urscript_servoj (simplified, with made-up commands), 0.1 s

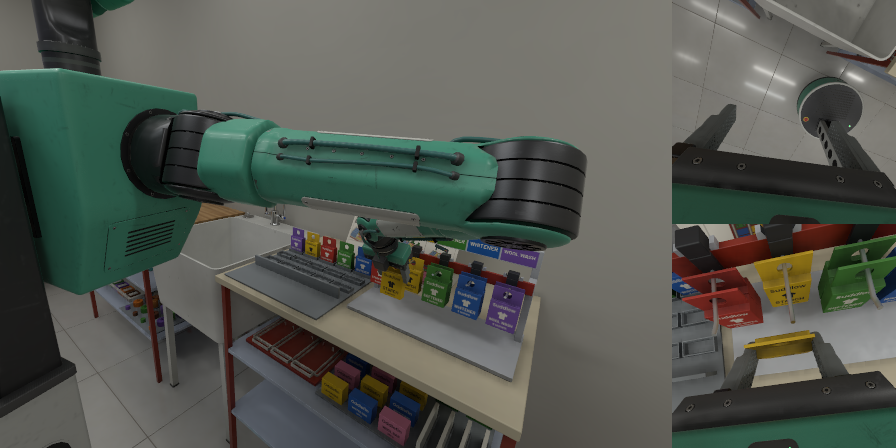R joints 71 92 -95 129 -141 54 71, 473 -469 137, 56 -14 -82, -25 -97 -1, 62. L joints 110 90 -86 117 102 -111 29, 400 501 376, 0 0 -100, 0 -100 0, 110. Torso joints 738. Base. Camera -276 -592 481, 89 35 -28, 38 -92 6
right: servoj([1.2421, 1.6016, -1.6657, 2.2589, -2.4545, 0.9472, 1.2469])
right: rq_move(112)
left: servoj([1.9201, 1.5714, -1.4993, 2.0361, 1.7722, -1.9428, 0.5031])
left: rq_move(0)
set_torso([0.738])
set_base([0.000, 0.000, 0.0000])

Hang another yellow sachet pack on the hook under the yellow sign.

right: servoj([1.2364, 1.6297, -1.6608, 2.2411, -2.4355, 0.9135, 1.2099])
right: rq_move(115)
left: servoj([1.9195, 1.5704, -1.4998, 2.0349, 1.7714, -1.9424, 0.5027])
set_base([0.000, 0.000, 0.0003])
